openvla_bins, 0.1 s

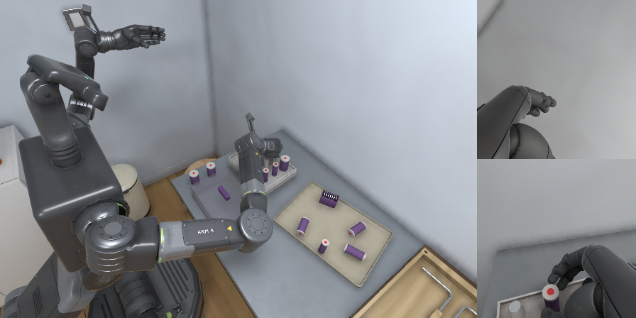R 121 -50 1077, -7 11 99, 99 -8 8, 30, tips 14 24 124, 24 70 125, 6 70 125, -10 40 66, -21 39 59. L -297 -423 910, 96 27 -9, -27 72 -64, 96, tips 15 12 123, 21 -106 124, 4 -106 125, -13 -107 122, -28 -104 102. Base. Camera 823, 0 -70 -71

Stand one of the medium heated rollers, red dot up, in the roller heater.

129 126 124 128 129 129 81 128 128 128 128 128 128 128 128 128 128 128 128 128 128 128 128 128 128 128 128 128 255 128 128 128 128 128 128 128 128 128 128 128 128 128 128 128 128 128 128
